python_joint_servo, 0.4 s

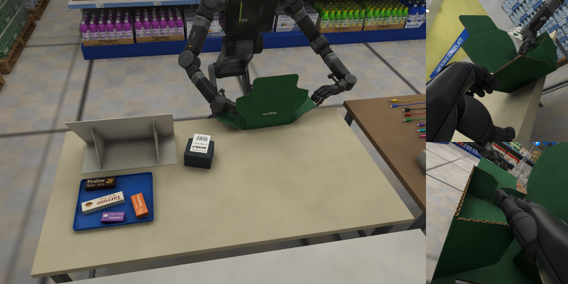R joints 38 31 -49 62 117 -61 -82, 476 -103 789, -6 48 -87, 23 86 46, 30, tips 58 103 75, 27 142 99, 5 154 101, -18 147 96, -40 122 85. L joints 29 37 -23 51 128 -80 -104, 485 262 833, 19 -68 -71, -19 68 -70, 65, tips 15 -7 124, 21 -87 126, 4 -87 125, -12 -87 122, -28 -89 109. Torso joints 334. Base. Camera 1632 -639 1843, -68 19 -71, 25 97 2
right.servo_j([0.670, 0.536, -0.857, 1.088, 2.045, -1.066, -1.430])
right.gripper.move(0.030)
right.move_thumb(0.058, 0.103, 0.075)
right.move_index(0.027, 0.142, 0.099)
right.move_middle(0.005, 0.154, 0.101)
right.move_ring(-0.018, 0.147, 0.096)
right.move_little(-0.040, 0.122, 0.085)
left.servo_j([0.511, 0.646, -0.397, 0.899, 2.233, -1.401, -1.812])
left.gripper.move(0.065)
left.move_thumb(0.015, -0.007, 0.124)
left.move_index(0.021, -0.087, 0.126)
left.move_middle(0.004, -0.087, 0.125)
left.move_ring(-0.012, -0.087, 0.122)
left.move_little(-0.028, -0.089, 0.109)
torso.move(0.334)
base.move(0.000, 0.000, 0.000)

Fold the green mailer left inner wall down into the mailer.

right.servo_j([0.670, 0.501, -0.845, 0.996, 2.066, -1.101, -1.478])
right.move_thumb(0.058, 0.103, 0.074)
right.move_index(0.027, 0.144, 0.096)
right.move_middle(0.004, 0.154, 0.102)
left.servo_j([0.382, 0.663, -0.356, 1.086, 2.240, -1.253, -1.764])
left.move_thumb(0.015, -0.006, 0.124)
